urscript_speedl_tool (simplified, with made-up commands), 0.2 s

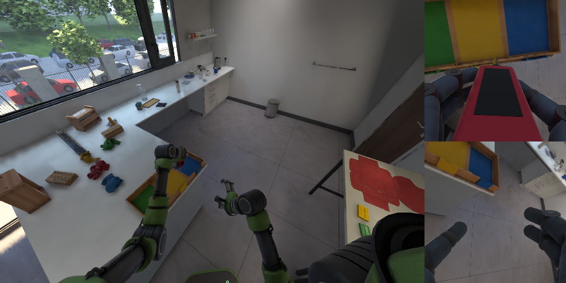R 48 663 346, -31 54 78, 33 -71 62, 67, tips 0 -43 146, 12 41 146, -12 41 147. L -200 699 546, -16 96 24, 72 -6 70, 35, tips 0 27 144, 12 -26 146, -12 -25 146. Base. Head -6 43. Camera 1838, 0 69 73, 100 0 0

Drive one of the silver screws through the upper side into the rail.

right: speedl(in_tool([0.002, -0.001, 0.000, 0.00, 0.00, 0.00]), a=5)
right: rq_move(119)
right: set_thumb([0.000, 0.000, 0.000])
right: set_index([0.000, 0.000, 0.000])
right: set_middle([0.000, 0.000, 0.000])
left: speedl(in_tool([0.001, -0.002, 0.000, 0.00, 0.00, 0.00]), a=5)
left: rq_move(214)
left: set_thumb([0.000, 0.000, 0.000])
left: set_index([0.000, 0.000, 0.000])
left: set_middle([0.000, 0.000, 0.000])
set_base([-0.189, 0.158, -0.09])
set_head([0.00, 0.00])
